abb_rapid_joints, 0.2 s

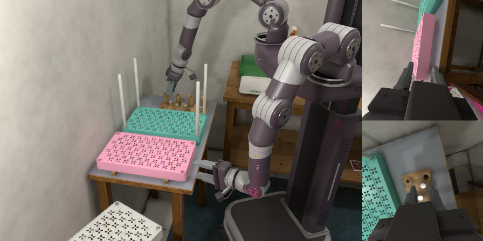R joints 38 47 54 62 -61 -1 57, 418 -459 84, 25 -17 -95, -55 -83 1, 31. L joints 20 92 46 47 -69 -82 -93, 445 108 47, 64 -75 -17, -12 12 -99, 46. Torso joints 799. Base. Camera 738 990 819, -21 -83 -52, -97 25 -1
T_ROB_R: MoveAbsJ [37.7,46.8,54.2,61.7,-60.7,-1.1,56.8], vmax, fine, tool0;
T_ROB_R: g_MoveTo 31.2;
T_ROB_L: MoveAbsJ [19.9,91.5,45.7,47.0,-69.0,-81.9,-93.3], vmax, fine, tool0;
T_ROB_L: g_MoveTo 45.8;
Set_torso [798.6];
Set_base [0.0,0.0,0.0];

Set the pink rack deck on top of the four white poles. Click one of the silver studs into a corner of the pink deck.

T_ROB_R: MoveAbsJ [38.9,44.6,55.5,64.8,-64.9,-4.2,52.0], vmax, fine, tool0;
